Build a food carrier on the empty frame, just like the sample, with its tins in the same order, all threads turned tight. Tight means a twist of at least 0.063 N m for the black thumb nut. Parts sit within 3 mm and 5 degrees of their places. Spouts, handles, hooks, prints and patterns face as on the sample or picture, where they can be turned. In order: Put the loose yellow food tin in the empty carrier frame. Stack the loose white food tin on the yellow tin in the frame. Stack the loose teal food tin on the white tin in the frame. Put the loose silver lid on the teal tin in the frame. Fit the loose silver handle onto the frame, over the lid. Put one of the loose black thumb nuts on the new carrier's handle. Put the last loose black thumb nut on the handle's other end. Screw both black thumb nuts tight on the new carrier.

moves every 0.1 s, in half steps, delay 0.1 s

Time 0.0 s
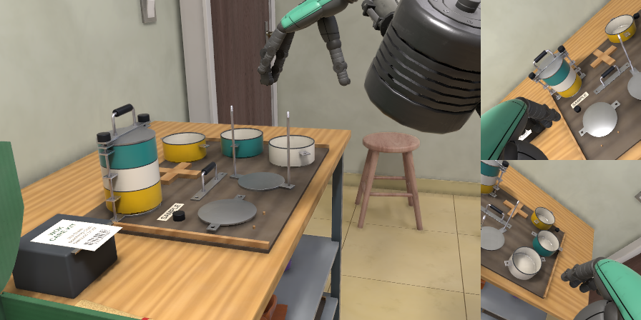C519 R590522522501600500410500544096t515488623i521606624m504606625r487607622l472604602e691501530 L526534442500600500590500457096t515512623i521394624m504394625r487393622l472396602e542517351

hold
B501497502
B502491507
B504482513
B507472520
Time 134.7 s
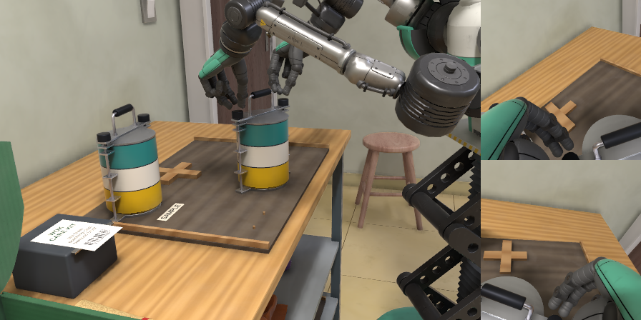C519 R523553518477595477428500570011t515534625i524560625m506560625r490540566l479539560e566490590 L497553492517595525583500445011t515466625i523441626m506440626r490460566l479461559e572541426

R498502507498386501500e539550620 L507500502501388498500
R493502506498392501500 L503502505502392499500
R497512503498428501500 L502514501500428500500
R499526502498476501500 L500526500500476500500
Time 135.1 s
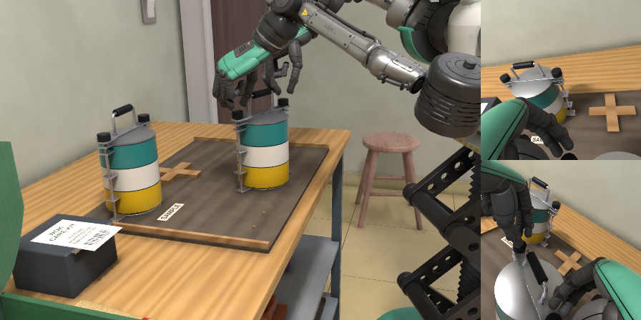C519 R524554519501595468400501499011t515534625i524560625m506560625r490540566l479539560e573499614 L497553493494594532598500519010t515466625i523441626m506440625r490460566l479461559e576540420

R501524498500534500500e481510482 L499522498499534498500
R503514497502582499500 L499512498499582498500
R505512495499606498500 L496510499499606498500
R501510496499612498500m500503503e454466384 L494510500500610500500t498501500
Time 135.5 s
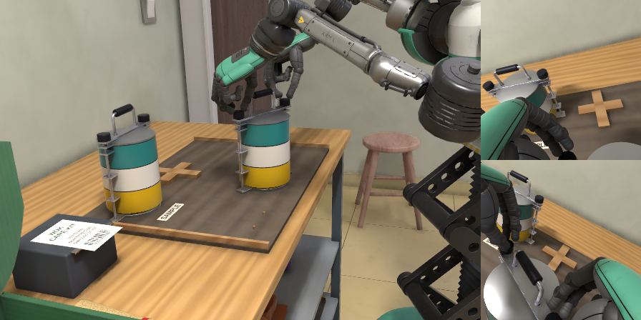C519 R524556519490595470405500531010t515534625i524560625m506557623r490540566l479539560e570501612 L498555493504595532599500487010t517465624i523441626m506439625r490460566l479461559e577541419

R501510496499612498500m500504503e463466369 L494508502500610500500m501501500
R501510496502612499500m500504503e472476371 L495508503500612500500t497502500
R499500496502594499500m500502502e487478392 L497502505502596499500t496502500
R499486496500554500500e508468436 L499488504502556499500m500502500
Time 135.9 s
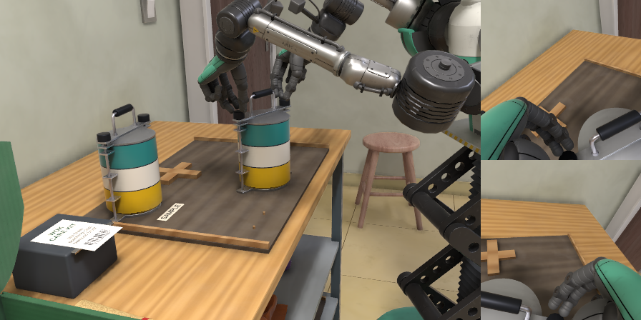C519 R523556519470594485455499589011t515534624i524560625m506561626r490540566l479539560e563494587 L497555493525595518561499421010t517465624i523441626m507439625r490460566l479461559e570540428

R498476499500502500500e520464490 L500478500502502499500t496502500
R501480502500446500500m500499499e522478552 L503480497501446502500t499500500
R503492503500408500500m500498499e519508601 L505492497500408500500t501499500m499500500
R503496503500392500500m500499499e523526622 L508498498502394499500m499499500
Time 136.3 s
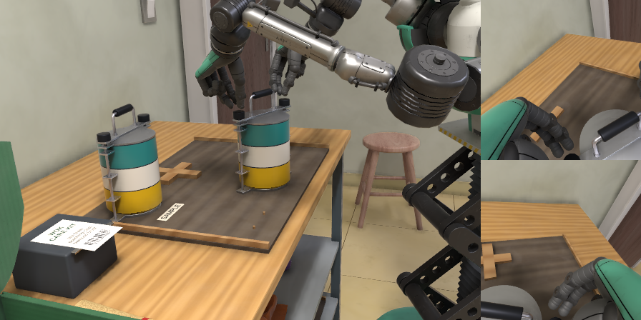C519 R523553519472594482444500583012t515534625i524560625m506561626r490540566l479539560e565489584 L497552492522595521570500429011t513467624i523441626m507441625r490460566l479461559e569538430

R499500504500390500500m500499499 L507500502502390499500e532522458
R497498503498388501500 L505498503502388499500m500499500
R497502503498390501500e538552602 L503502503501390498500
R497510503499424502500 L502512501499424498500
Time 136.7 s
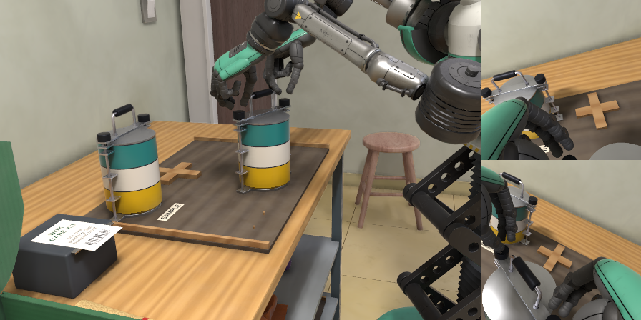C519 R524553518496595469401501517011t515534625i524560625m506560625r490540566l479539560e571496609 L497553492500595532600500501010t515466624i523441626m506440625r490460566l479461559e576542419

R499524502e510514520 L502524501500470500500
R501524498499528498500 L499524498500528500500
R503512495499578498500 L498514499499578498500
R505510495500604500500e461456401 L496512499499604498500
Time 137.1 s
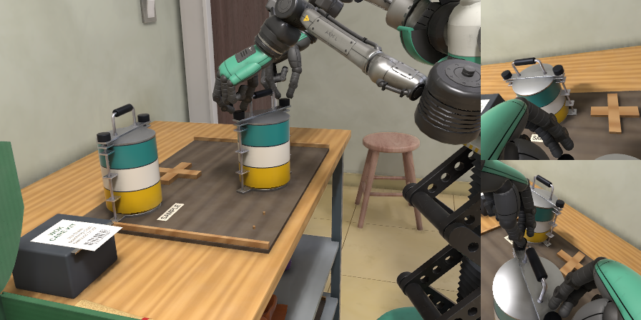C519 R524556519497595468400501510011t515534625i524560625m506559624r490540566l479539560e573499615 L497555493497595532600501508011t515466624i523441626m506441624r490460566l479461559e576542420

R500506494500612500500e459458378 L494510500499610498500m500499502
R497506495500614500500 L494510500500612500500
R497506497502614499500e468486372 L495508503500612500500
R497500497502600499500 L497504505502598499500
